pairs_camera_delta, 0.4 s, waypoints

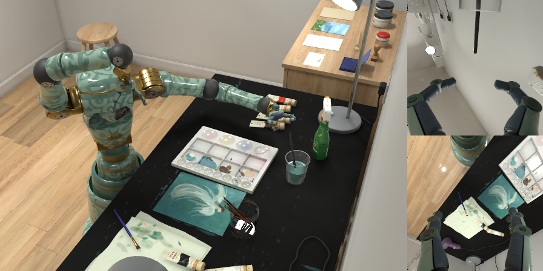R -225 -88 1368, 3 77 63, 94 -24 26, 83, tips 0 -50 96, 0 49 97. L 284 -47 1593, 24 38 -89, 97 -18 18, 44, tips 0 28 84, 0 -27 85. Camera 1893, -3 -78 -63

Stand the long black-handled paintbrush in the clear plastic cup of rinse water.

done
